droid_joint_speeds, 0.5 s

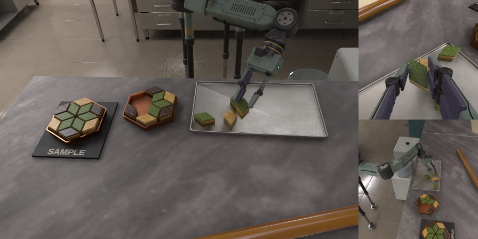R joints 42 108 -92 92 -124 95 98, 893 -99 947, 52 -60 -61, -76 -65 -1, 33. Torso joints 574. Camera 1503 -343 1541, -69 5 -72, 15 99 -7

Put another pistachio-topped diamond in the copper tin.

[0.37, 0.03, 0.07, 0.05, 0.01, 0.00, 0.04, 0.75, 0.000]
